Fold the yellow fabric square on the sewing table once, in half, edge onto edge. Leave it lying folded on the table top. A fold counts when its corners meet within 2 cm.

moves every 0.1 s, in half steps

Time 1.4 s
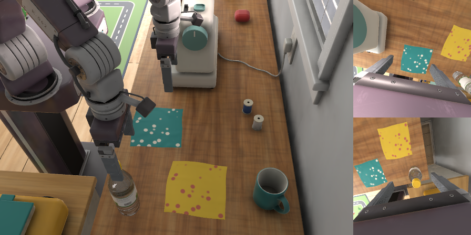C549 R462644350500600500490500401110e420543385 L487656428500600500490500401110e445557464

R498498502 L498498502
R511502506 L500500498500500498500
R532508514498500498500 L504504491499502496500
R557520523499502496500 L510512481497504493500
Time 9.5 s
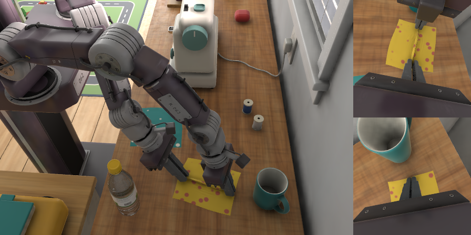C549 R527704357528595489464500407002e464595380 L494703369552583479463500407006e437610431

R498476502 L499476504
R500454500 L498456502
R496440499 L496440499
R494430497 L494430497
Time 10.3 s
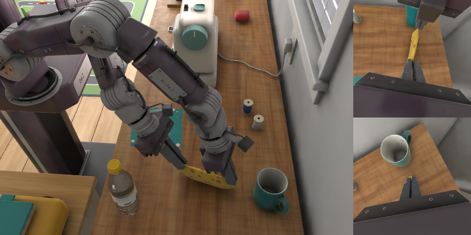C549 R526684355528595489464500407002e460580380 L494684368551583479463500407006e436594432

hold
L498498502
hold
R498496502
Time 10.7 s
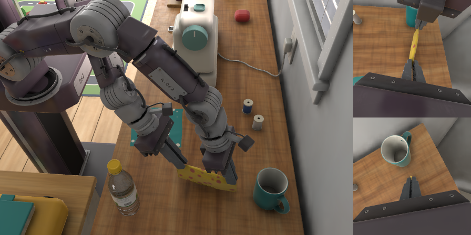C549 R526684355528595489464500407002e459580380 L494683367552583480463500407006e436594432

hold
hold
R504508513 L503508515
R507520526498500500500 L507520526
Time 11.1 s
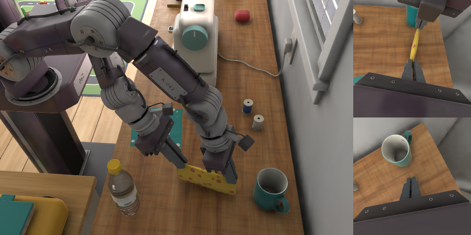C549 R527685356528595489464500407002e460580381 L494684369552583480463500407006e436594432

R513534539496500501500 L513534539
R514546545494500501500 L514544547
R517550550494500501500 L515550552502500500500
R517550552494500501500 L515550552
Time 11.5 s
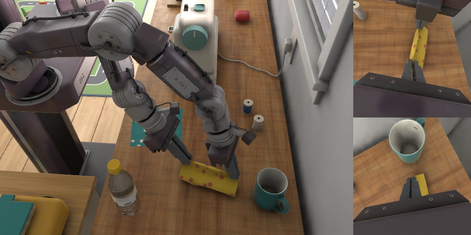C549 R530695366527595486464496407002e464587386 L498694378551583480463500407006e440594434

R514544547496500501500 L514546545
R511536539496500501500 L511538539
R507524526 L507524528500500498500
R503512515498500500522 L503514517500500498518
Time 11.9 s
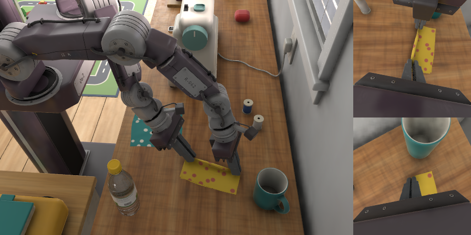C549 R533702372525595483464493407002e467595392 L500701385552583480463501407006e443597435

R501504508 L501504508
R501500506 L499500506
hold
L499498504
hold
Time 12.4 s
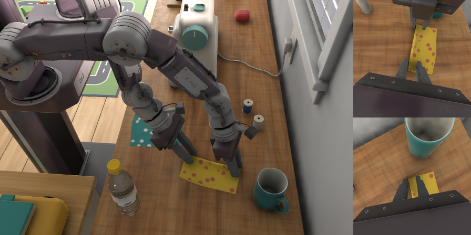C549 R533702373526595483464493407024e468596392 L501702386552583480463501407024e443597435

hold
hold
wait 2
R502498511 L502498511
R504498521 L506500521
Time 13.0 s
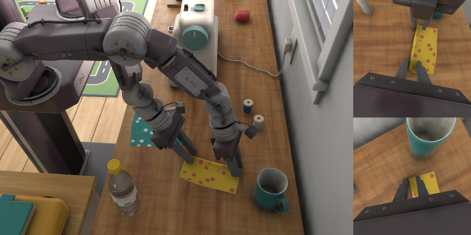C549 R533702374526595483464493407024e468596393 L501702386552583481463501407024e444597435

R508498532 L508500532
R510494534 L509498538
R507478528504498501500 L505486540502498502500
R498458520508498503536 L498474542505498505536
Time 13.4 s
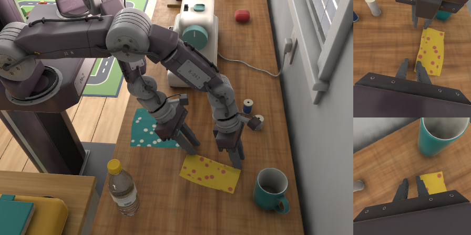C549 R536700380525596485465494407024e468596396 L503700394551584481464501407024e446593438

R488442518511500506500 L487458546508498510500
R478434522510500510540 L478444553511498516540
R471428527510498512540 L469430555510498522540
R466430530508500514540 L464424552507500526540
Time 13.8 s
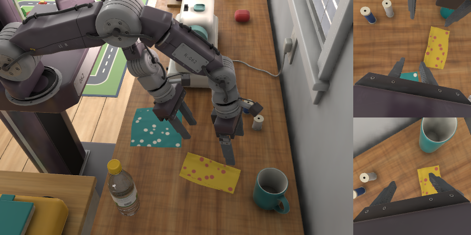C549 R531686384519598492465499406109e466586396 L499688404541590487465503407060e446579444

R473440527502500513500 L468432539504502521540
R480456521498500510500 L475448524501502514540
R488476510 L485470514501500508534
L495488505499500504500
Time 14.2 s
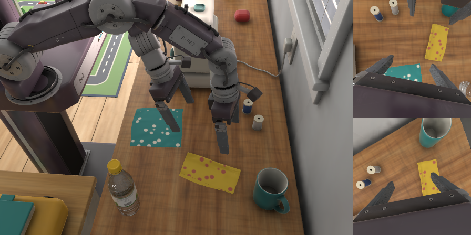C549 R528679388514599491465497406110e463580398 L495679409533594488464500407110e445568450

R498498502
hold
hold
hold
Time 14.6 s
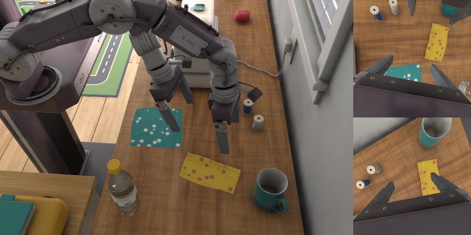C549 R528679388513599491465497406110e463580398 L495679409532594488463500407110e445568451

hold
hold
hold
hold
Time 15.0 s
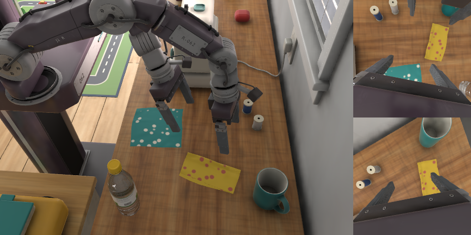C549 R528679388513599491465497406110e463580398 L495679409532594488463500407110e445568451

done
